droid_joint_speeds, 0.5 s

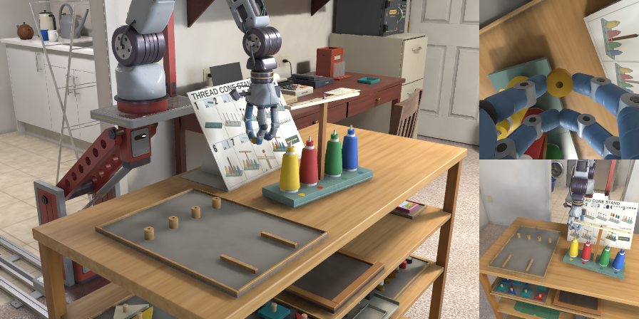R joints -1 31 118 0 30 -156, 686 5 164, 1 0 -100, -92 40 0, 18, tips 18 -16 147, 18 18 147, -18 6 143, -18 -6 143. Torso joints 535. Base. Camera 1521 -1093 564, -61 73 -32, 77 64 0

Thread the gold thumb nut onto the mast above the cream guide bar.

[-0.34, -0.17, -0.29, -0.01, 0.47, -0.02, 0.97, 0.000, -0.008, 0.002, 0.000, 0.012, 0.007, 0.000, 0.012, 0.007, 0.000, -0.010, 0.006, 0.000, 0.000, 0.000, 0.000]
